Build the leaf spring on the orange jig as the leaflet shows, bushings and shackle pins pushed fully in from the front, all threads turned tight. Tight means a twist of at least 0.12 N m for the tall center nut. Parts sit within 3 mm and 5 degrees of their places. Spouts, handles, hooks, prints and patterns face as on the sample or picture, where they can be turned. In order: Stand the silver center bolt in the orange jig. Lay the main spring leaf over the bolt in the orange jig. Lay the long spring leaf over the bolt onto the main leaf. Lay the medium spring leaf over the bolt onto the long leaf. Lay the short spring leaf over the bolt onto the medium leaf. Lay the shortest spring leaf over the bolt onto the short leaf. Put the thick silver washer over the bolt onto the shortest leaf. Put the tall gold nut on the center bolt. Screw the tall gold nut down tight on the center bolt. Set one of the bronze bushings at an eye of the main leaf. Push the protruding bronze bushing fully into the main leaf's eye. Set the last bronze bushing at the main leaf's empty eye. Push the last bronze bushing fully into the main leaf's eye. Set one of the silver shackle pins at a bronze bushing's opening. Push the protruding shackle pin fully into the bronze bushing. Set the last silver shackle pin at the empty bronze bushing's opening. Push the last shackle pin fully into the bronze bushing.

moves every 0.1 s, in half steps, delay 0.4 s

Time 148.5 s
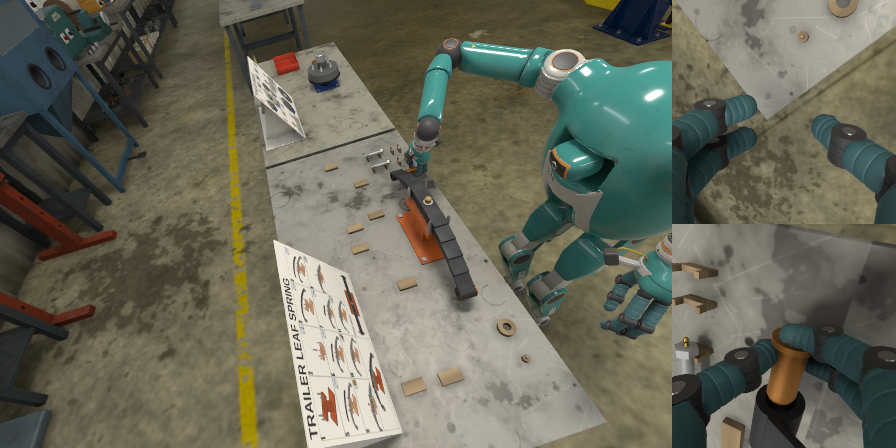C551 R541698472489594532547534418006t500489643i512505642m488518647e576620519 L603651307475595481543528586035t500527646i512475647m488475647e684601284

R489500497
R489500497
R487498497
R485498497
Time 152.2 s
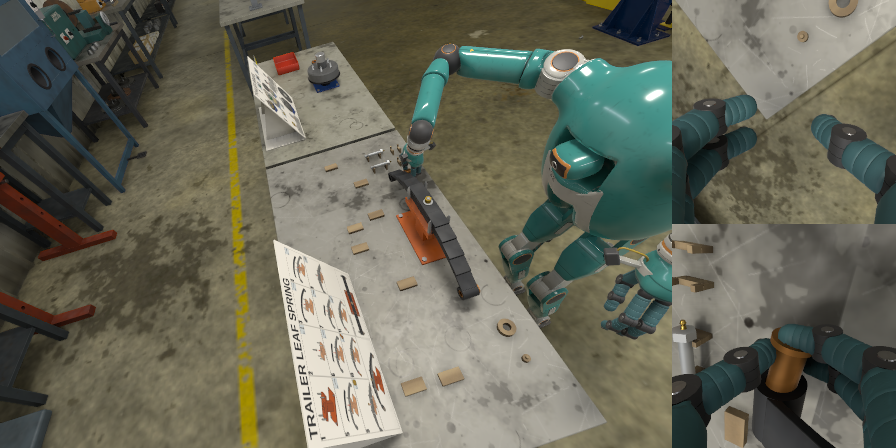C551 R536699470489594532545533417006t500488644i512505641m488517647e573623517 L603651307475595481543528586035t500527646i512475647m488475647e684601284

R494498501t500506498i500498499m500490496
Rt500499500i500501500m500501500
Rt500498500i500502500m500502500
R496498500t500499500i500500499m500499500
R498492496t500499500i500501500m500499500
R502486495500498500500t500492500i500507501m500504499
R502482495500492500500t500483501i500522503m500514499
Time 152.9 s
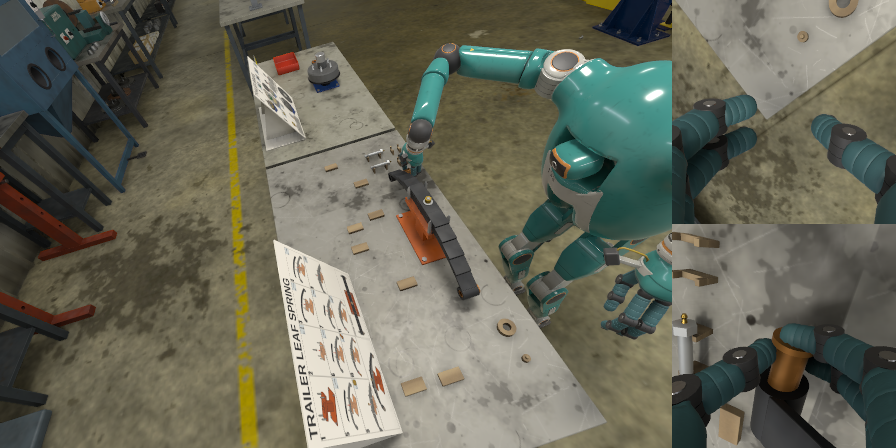C551 R536698471489594532548533419009t500487644i512506642m488520647e574623517 L603651307475595481543528586035t500527646i512475647m488475647e684601284

R503484496500484500500t500476501i500535503m500524498
R502490499499476503500t500474500i500543500m500524499
R500494500499468503500t500482500i500526501m500513500
R498496501500464500500i500508500
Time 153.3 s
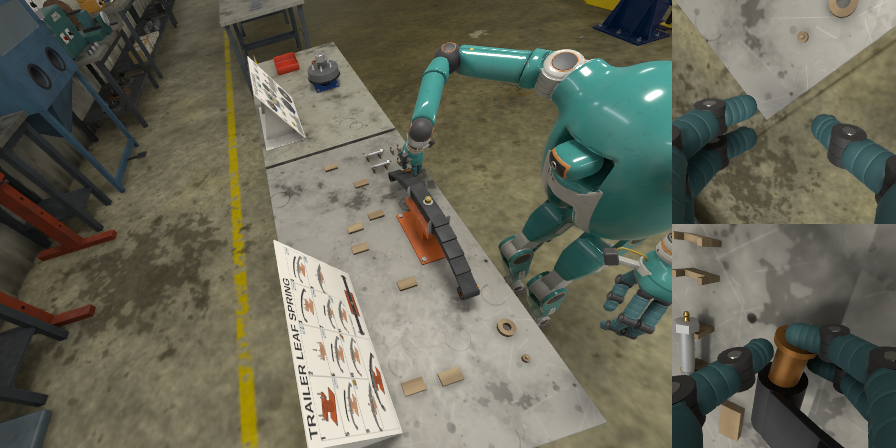C551 R536697470488594532549533419018t500482645i512511643m488523647e574622517 L603651307476595481543528586035t500527646i512475647m488475647e684601284

R496496500500462500500i500497501
R495498503499462503500i500495501
R495498503499462503500t500499500
R496498500499462503500
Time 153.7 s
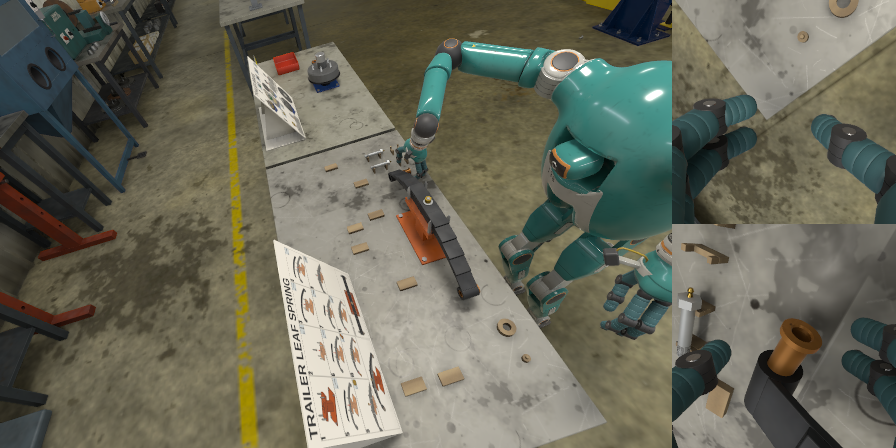C551 R536695470481594528563534430076t500455645i512551646m488546646e576620520 L603651306475595481543528586035t500527646i512475647m488475647e684601284

R495496498498462501500
R496496500498462501500e519484519
R498498501499462503500
R498498501499462503500
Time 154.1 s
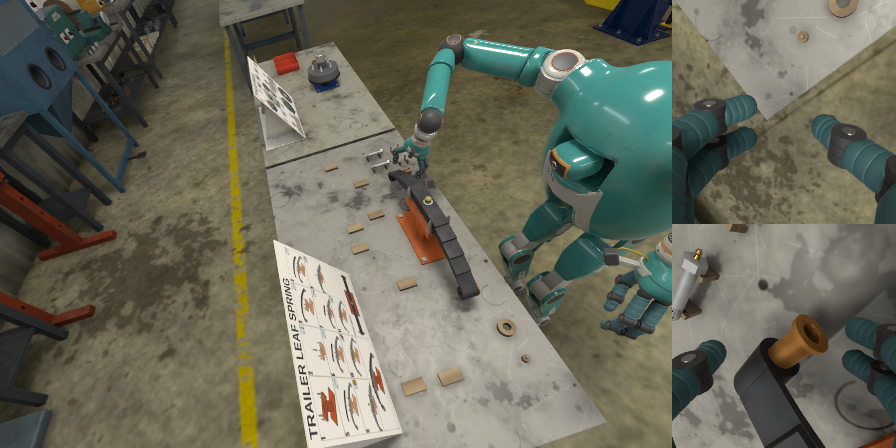C551 R535694470473594521580534451076t500453645i512546646m488546647e579619524 L603651307475595481543528586035t500527646i512475647m488475647e684601284

R501500502498462501500
R499498503499462503500
R499498503499462503500
R498500501498462501500
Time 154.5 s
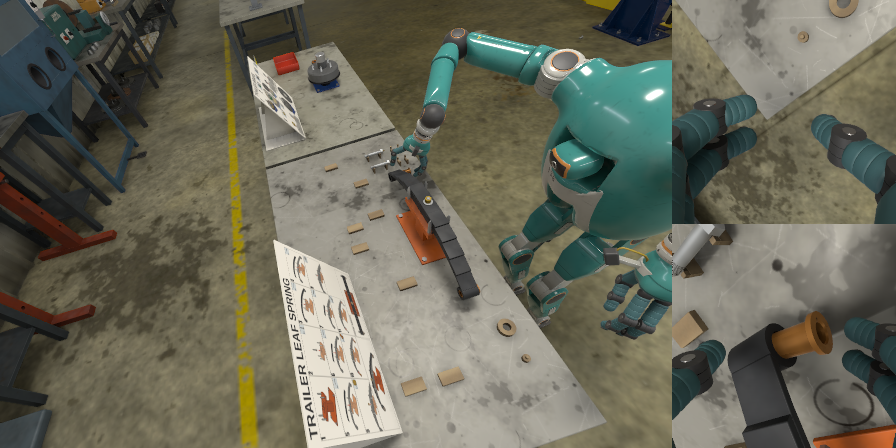C551 R534693469466593511590535475076t500453645i512546647m488546647e583617528 L603651306475595481543528586035t500527646i512475647m488475647e684600284

R498500501498462501500
R496500502499466503500
R496500500499470503500
R491500500500478500500
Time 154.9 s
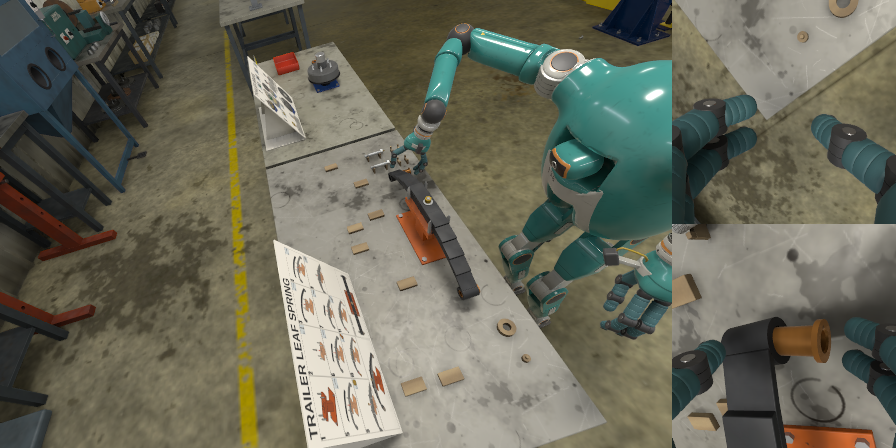C551 R534693469463593500593537501076t500453645i512546647m488546647e587615532 L603651307476595481543528586035t500527646i512475647m488475647e684600284

R488500499500488500500
R492500497
hold
hold
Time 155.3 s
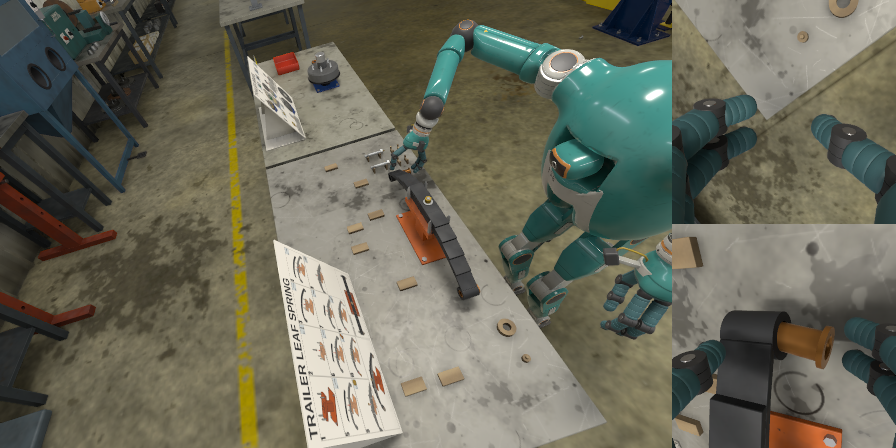C551 R533693469463593491590538523076t500453645i512546647m488546647e591614535 L603651307475595481543528586035t500527646i512475647m488475647e684600284

hold
R499498494500498500500
R499496489
R492498493
R484502499
R479504502
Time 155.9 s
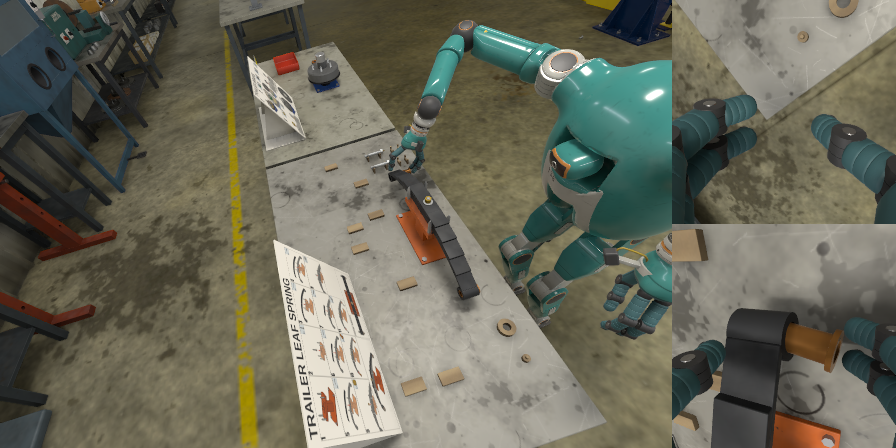C551 R532693469464593489589538526076t500453645i512546647m488546647e591615535 L603651306475595481543528586035t500527646i512475647m488475647e684600284

R477504498500500500500m500499500
R473502496i500494500m500496500
R470500493i500492500m500493500
R466498491i500488501m500489501
